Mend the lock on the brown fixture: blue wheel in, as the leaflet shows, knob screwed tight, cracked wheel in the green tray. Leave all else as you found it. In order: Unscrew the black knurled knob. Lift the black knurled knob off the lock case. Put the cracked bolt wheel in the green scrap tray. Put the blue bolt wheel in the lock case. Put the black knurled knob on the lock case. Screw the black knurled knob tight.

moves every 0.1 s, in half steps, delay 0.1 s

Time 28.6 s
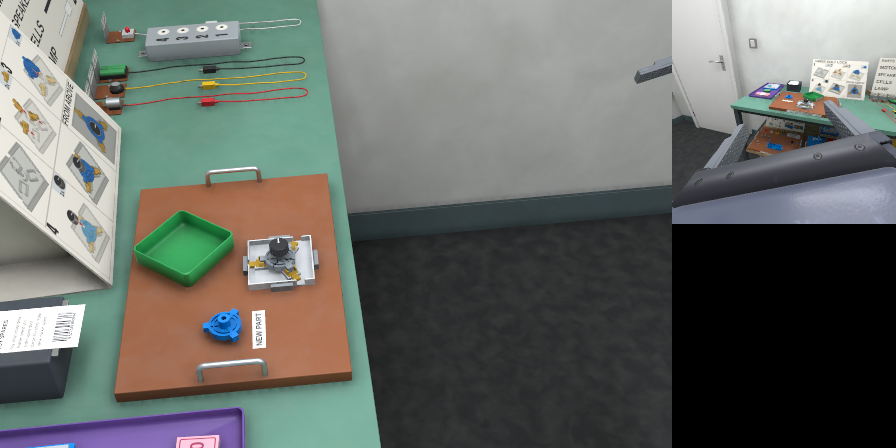C541 R603672501407506465465468588110e654637444

hold
B504502500
B513506500
B525511500
B537517500
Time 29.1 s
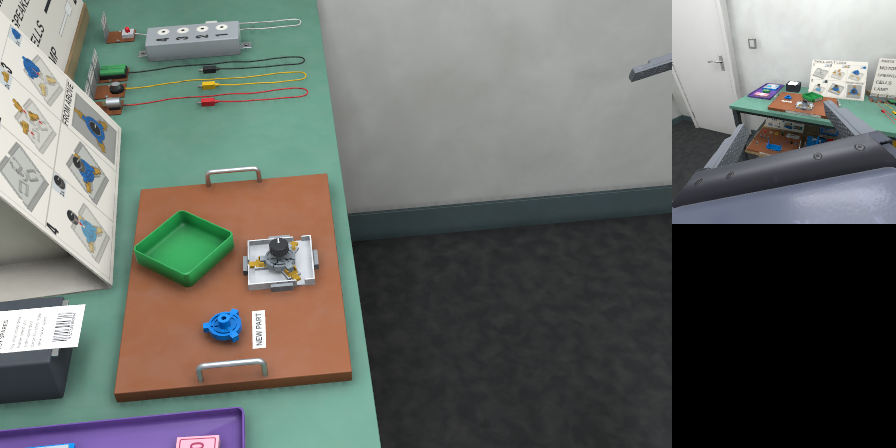C541 R598672504407506465465468588110e648637446

B546521500
B553524500
B556525500
B556525501
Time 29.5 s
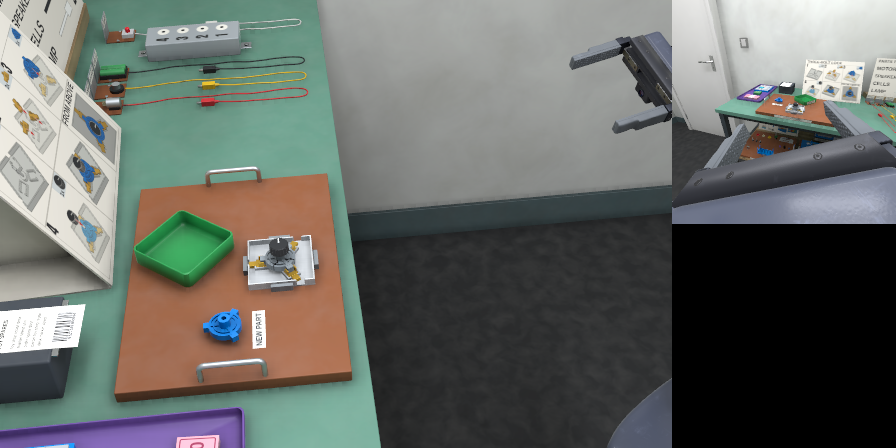C541 R580672514407506465465468588110e633637454

B553524501
B547522500
B539518500
B527512500
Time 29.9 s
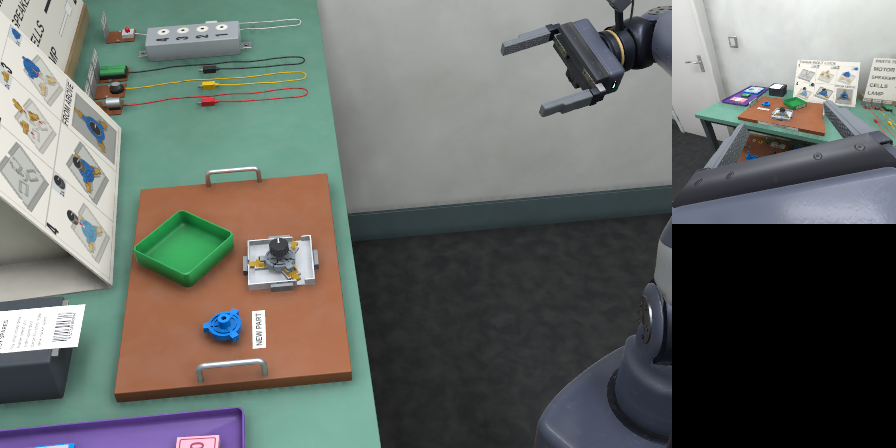C541 R556672526407506465465468588110e607637468

B515507500
hold
hold
hold
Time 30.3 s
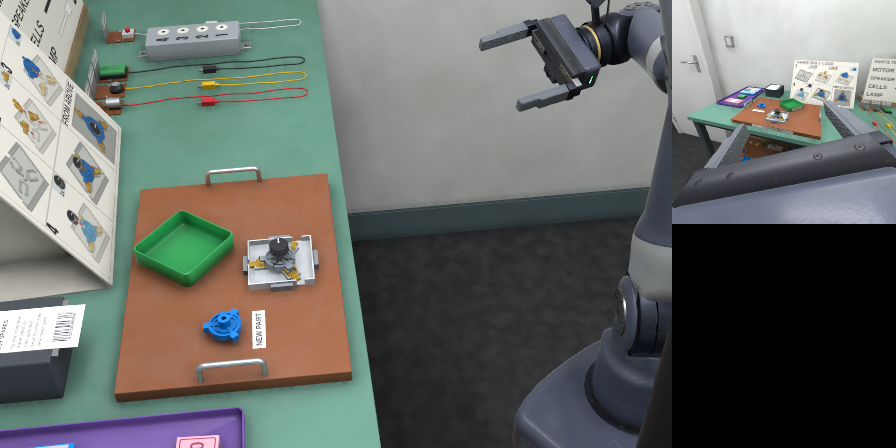C541 R553672527407506465465468588110e603637470

hold
hold
R481506490499504490460
R459514480500508479460
R434522467503512466460
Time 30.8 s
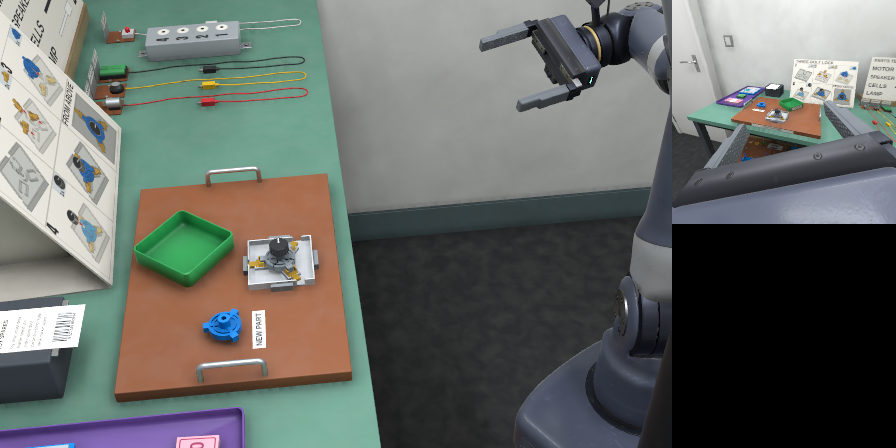C541 R550673526406511466465470589103e603637465

R416528461503516458460
R407532456502518453461
R403536454501518449500
R404536456501520449500
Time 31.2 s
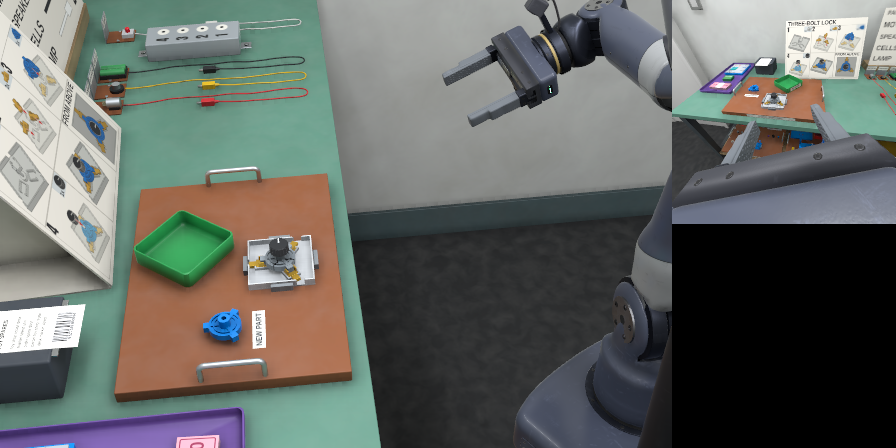C541 R531680518412540476466480592067e606637451

R403534454502520451500
R403534454502518451500
R404536456504518452500
R404538456502518453500
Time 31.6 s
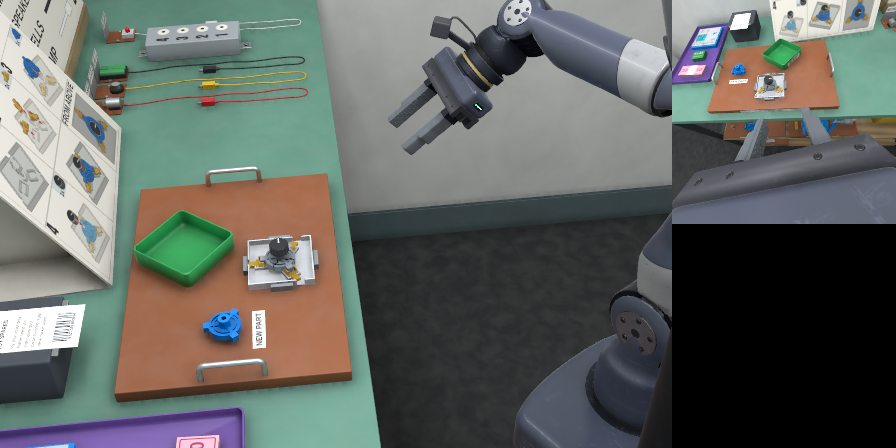C541 R510688508431571488473491596051e608637456

R404540456501518452500
R404544456501518452500
R407544456502518453500
R411548458502518453500
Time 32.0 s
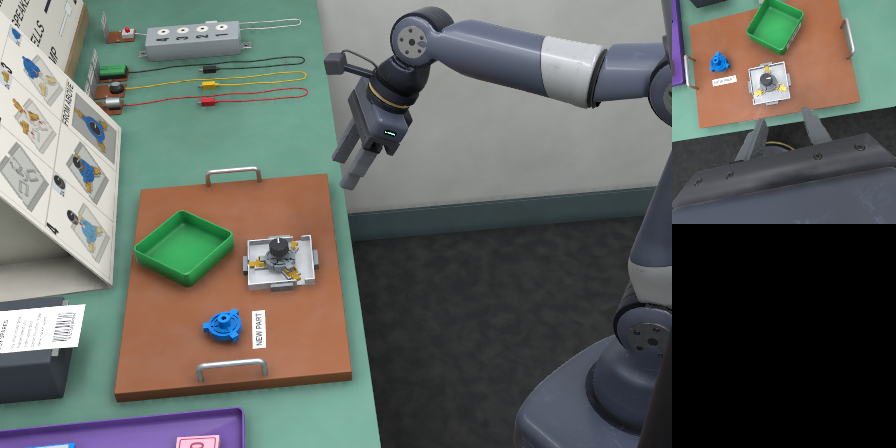C541 R490697499460592496485498599051e587638468

R416550461501518455500
R433548468499514462500
R449544475500512469500
R471534485500508479500
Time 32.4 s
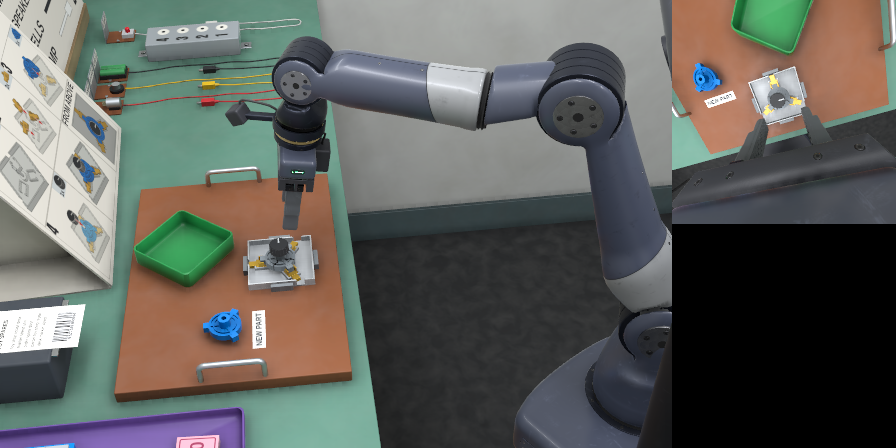C541 R475706492488599499495500600051e563646471

R486526493501504486500
R497512497500502494500
hold
hold
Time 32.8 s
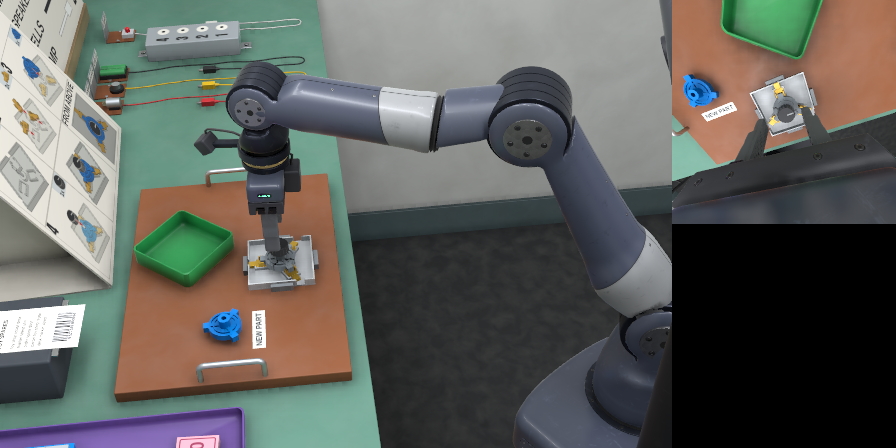C541 R470712490501600500499500600051e553653471

hold
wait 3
R504496502
hold
hold
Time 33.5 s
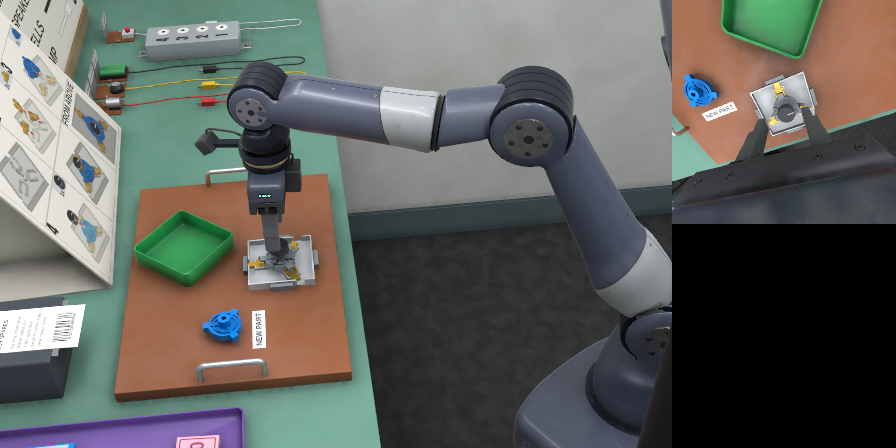C541 R470712490500600500499500600051e553652472

hold
R504514502
R505528503499502498500
R505530503
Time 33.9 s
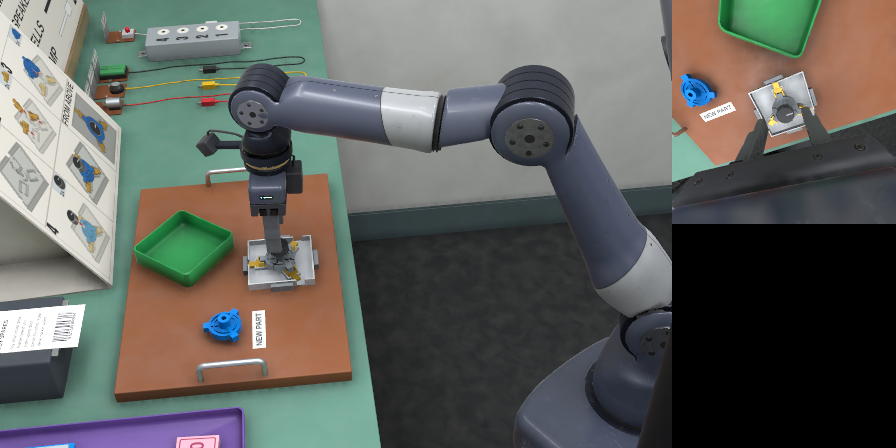C541 R471715490501600500500500600051e553652472

R504524502
R506518500
R503510500
R503504500
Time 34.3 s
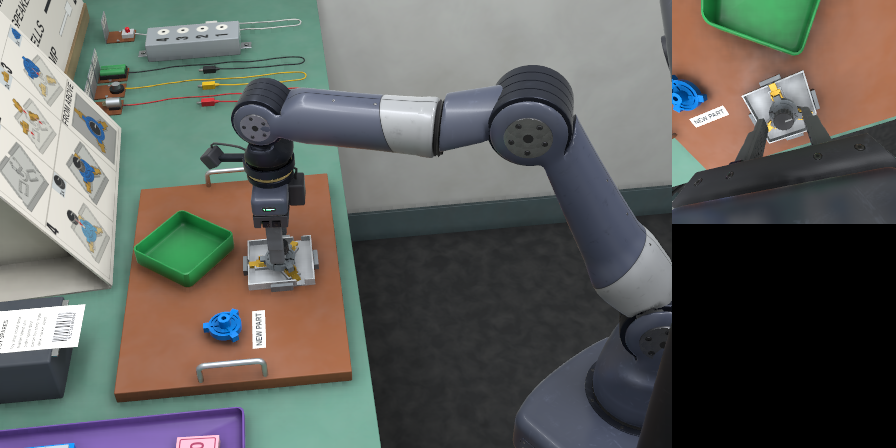C541 R471719491501600500500500600051e553653472

hold
hold
R502498499500500500465
hold
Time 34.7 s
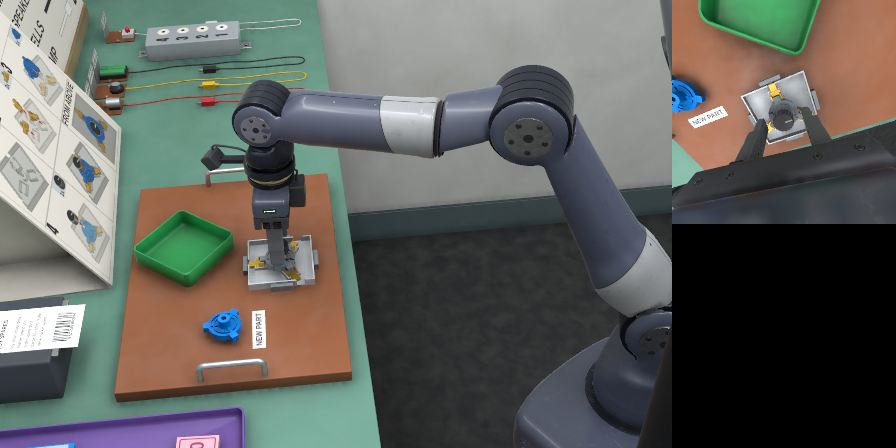C541 R471719491501600500500500600051e553653472

hold
R501498502
hold
hold
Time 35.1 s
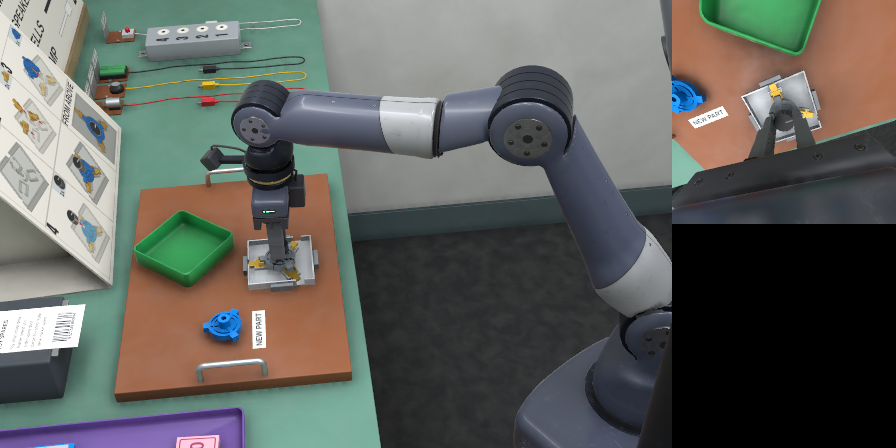C541 R471719491501600500500500600026e553653472

hold
R503498500
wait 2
R503498500500450500500
R503498500500400500500
R503498500500380500500
R503498500502378499500
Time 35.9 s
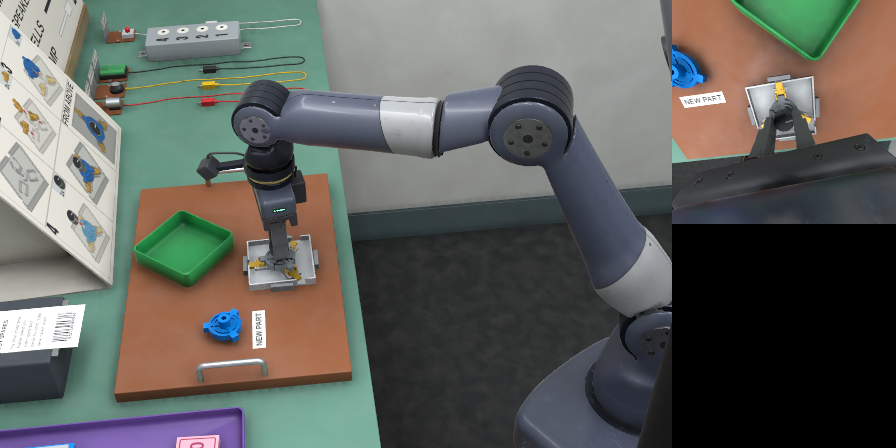C541 R471719491501600499455501589026e553653472

R503498500502380499500
R503498500500378500500
R501498502500378500500
R501498502500380500500
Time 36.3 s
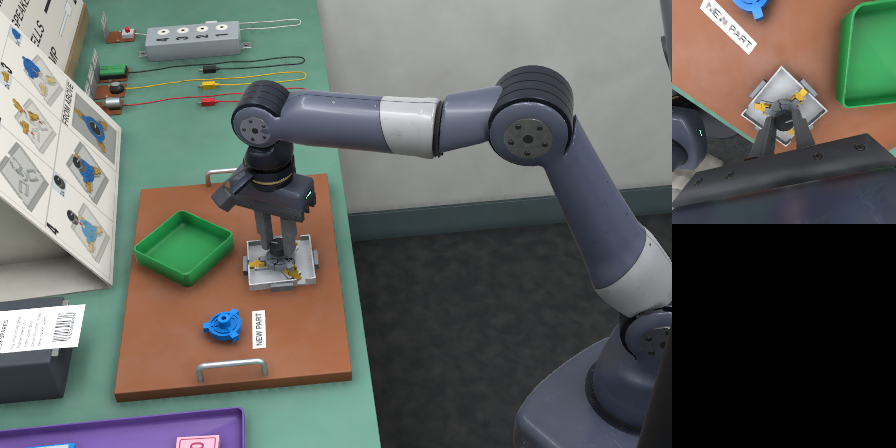C541 R471719491501600500402501520026e553653472

R501498502500380500500
R501498502500380500500
R501498502500380500500
R501498502502380499500
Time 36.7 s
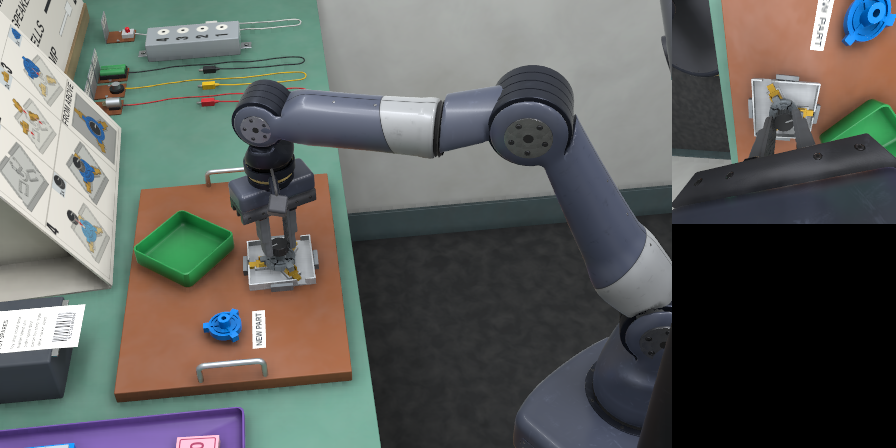C541 R471719491501600499417500445026e553653472

R501498502502380499500
R501498502500378500500
R501498502500380500500
R501498502500380500500
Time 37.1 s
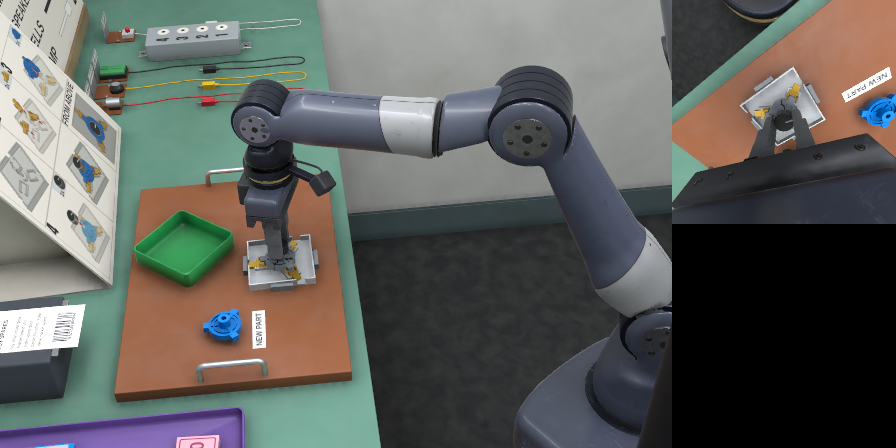C541 R471719491501600499491499400026e553653472

R501498502500380500500
R503498500501378502500
R503498500501378502500
R501498502500380500500
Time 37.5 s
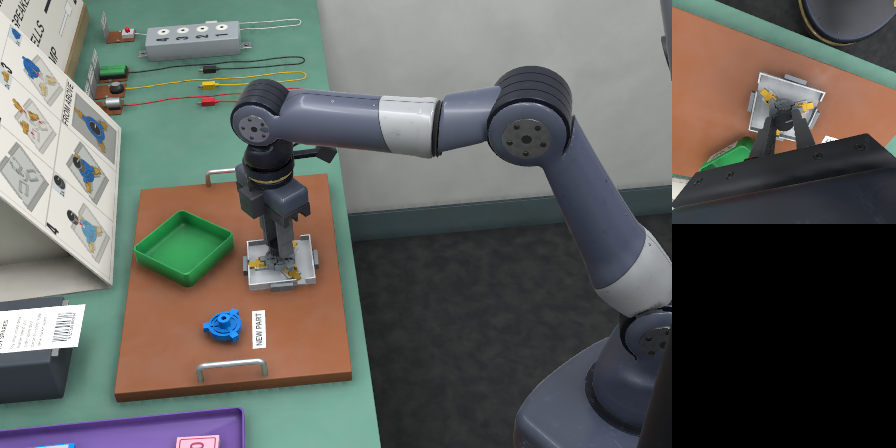C541 R471719491501600499572498431026e553653472

R501498502500378500500
R503498500500378500500
R503498500501380502500
R503498500500380500500
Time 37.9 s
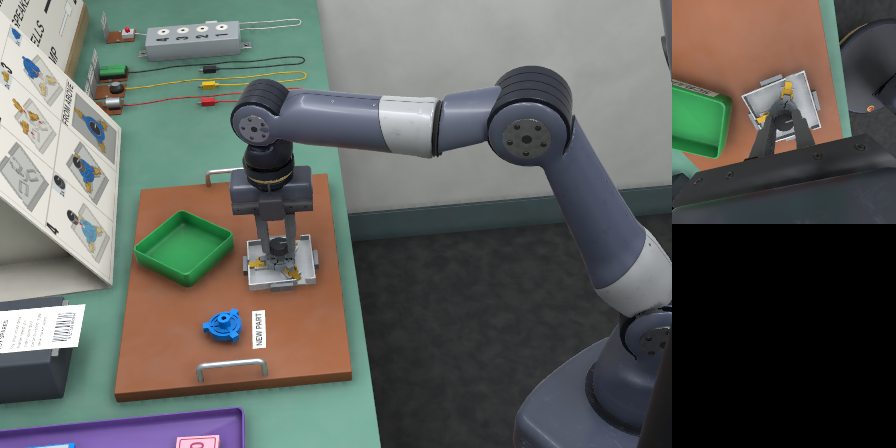C541 R471719491502600499597499525026e553653472

R503498500500378500500
R503498500500388500510
R503498500500430500508
hold
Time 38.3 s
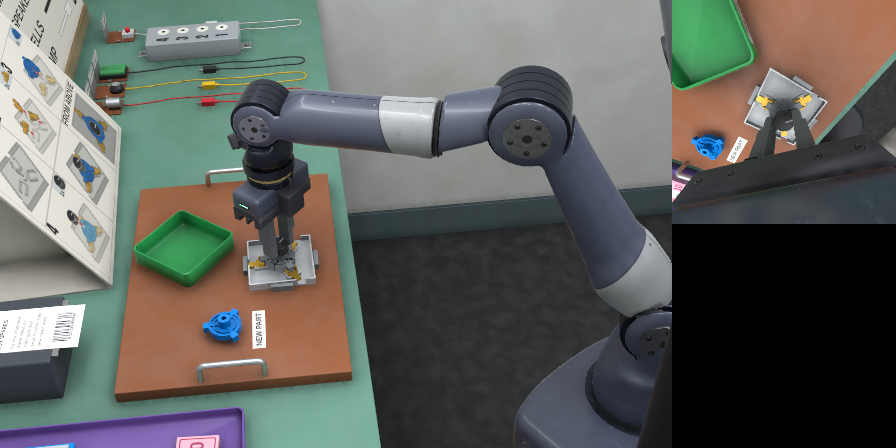C541 R471719491502600500547500588032e553653472

hold
R501498502500508500500
R501498502500550500500
R503498500501596502500
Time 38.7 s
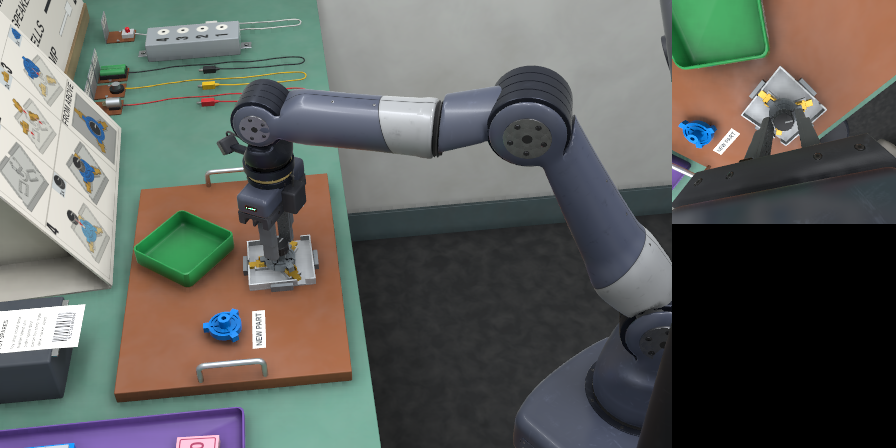C541 R471719491502600500548499587034e552653472

R502498499501618502500
R502498499500618500500
R503500500500618500500
R503498500500620500500
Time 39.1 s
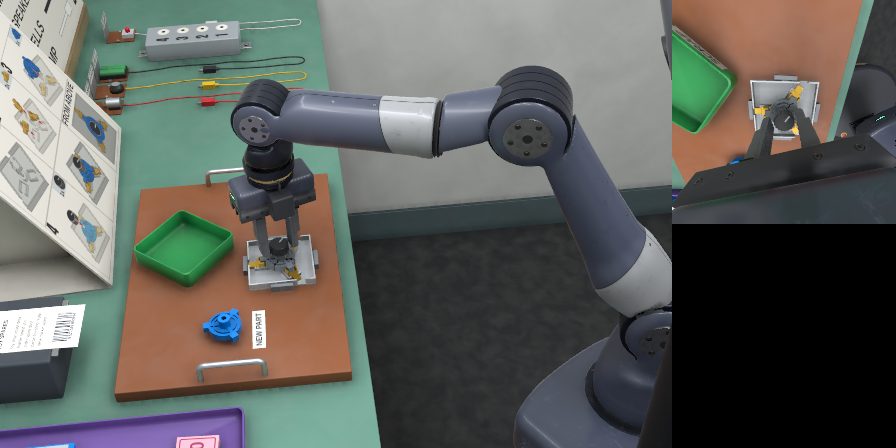C541 R471719491502600500598498521034e553653472

R503498500501620502500
R501498502501622502500
R503498500500620500500
R503498500500620500500
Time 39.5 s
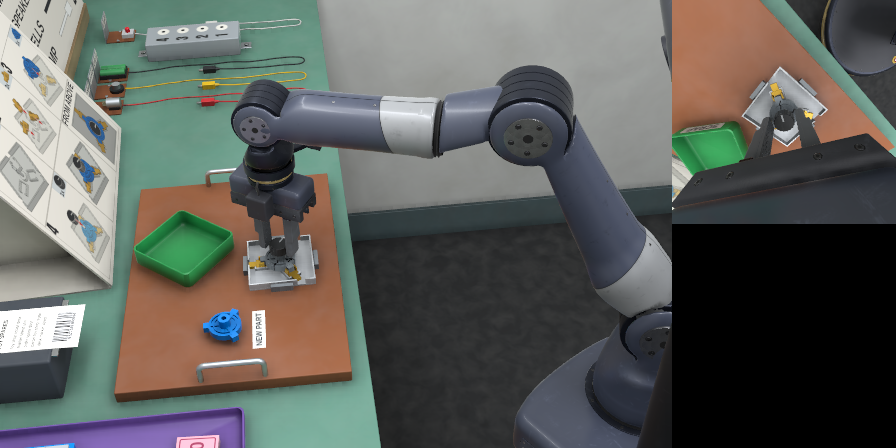C541 R471719491501600500577499436034e553653472

R502500499500620500500
R502498499498620501500
R501498502498620501500
R501498502501620502500
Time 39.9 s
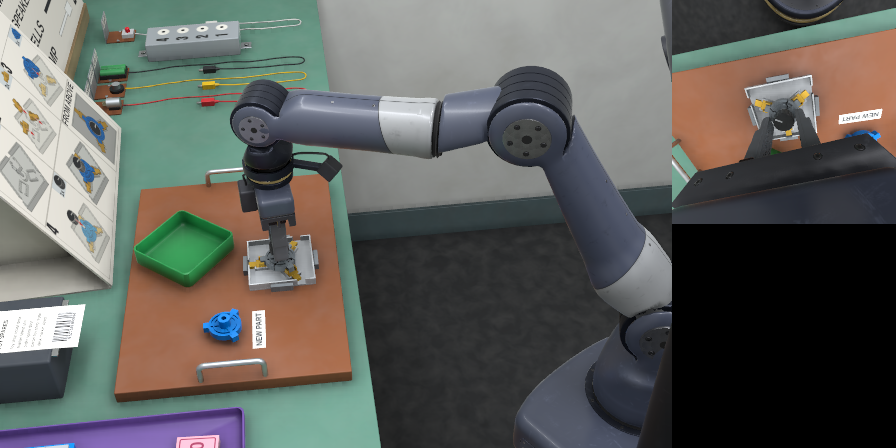C541 R471719491501600499498499400034e553653472

R502500499500620500500
R503498497500622500500
R503498500500622500500
R503498500500620500500
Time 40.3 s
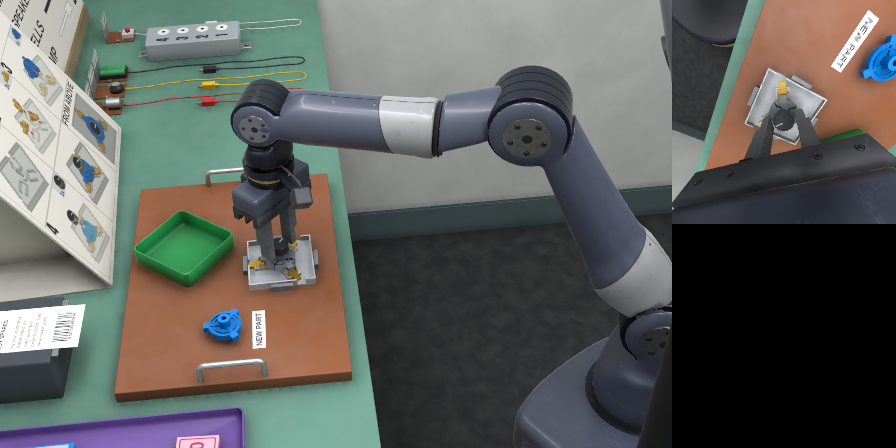C541 R471719491502600500421501439034e553653472

R501498502500620500500
R501498502501620502500
R503498500501620502500
R503498500501620502500
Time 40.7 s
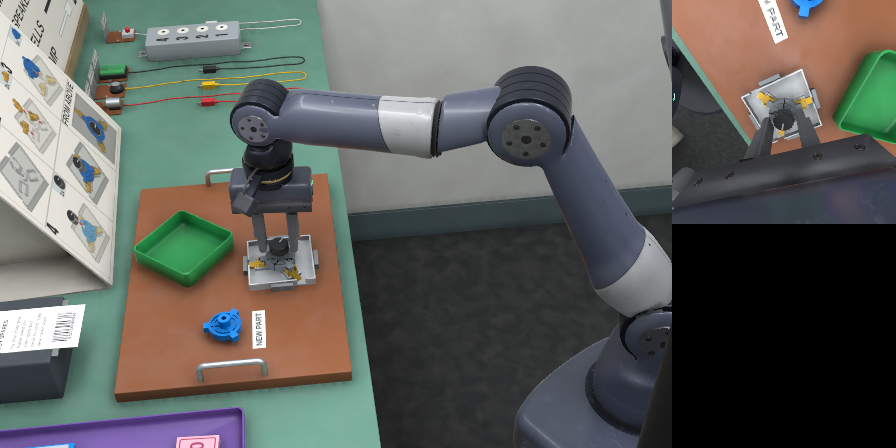C541 R471719491502600500403501524034e553653472

R503500500500622500500
R502500499500620500500
R503498500500620500500
R503498500501612502482
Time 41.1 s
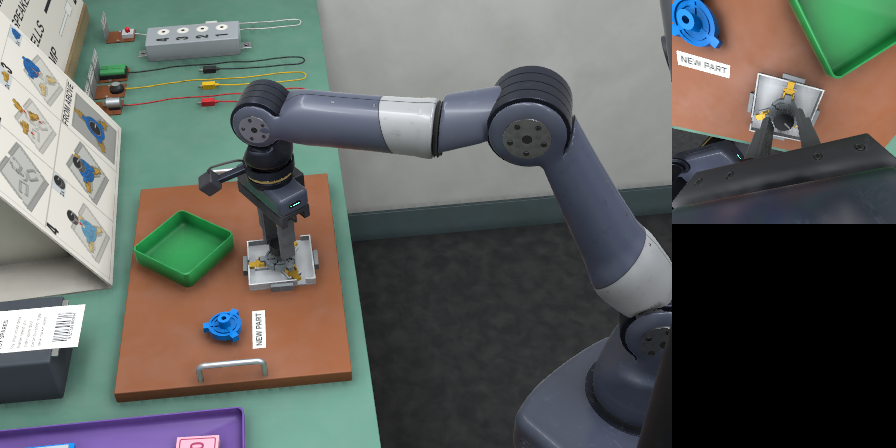C541 R471719491502600500448501586034e553653472

R501498502501572502500
hold
R501498502500504500500
hold
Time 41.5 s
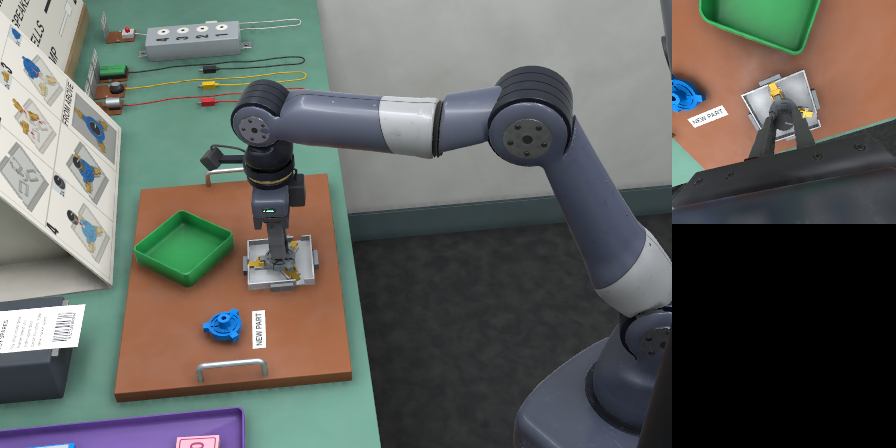C541 R471719491502600500500500600026e553653472

hold
R501498502500450500500
R500498500500400500500
R500498500498380501500
R502498499498380501500
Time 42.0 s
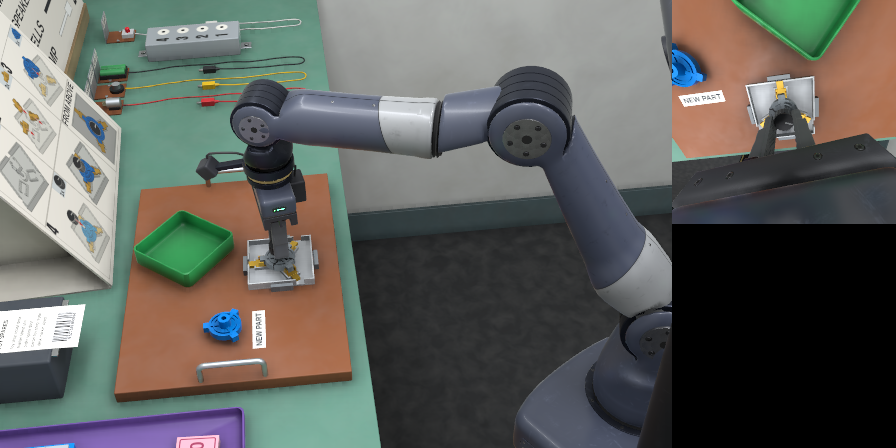C541 R471719491502600500455501589026e553653472

R502498499500380500500
R502498499500380500500
R501498502500378500500
R503498500499378498500
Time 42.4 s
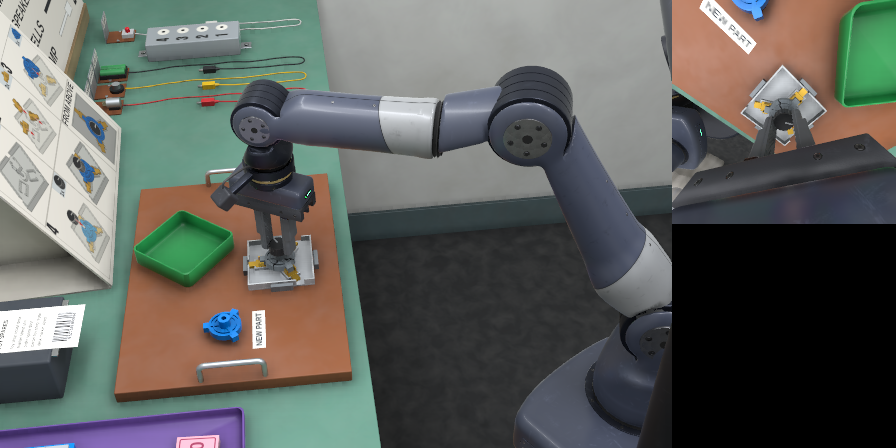C541 R471719491501600500402501520026e553653472

R503498500499380498500
R503498500500380500500
R503498500500380500500
R503498500500378500500
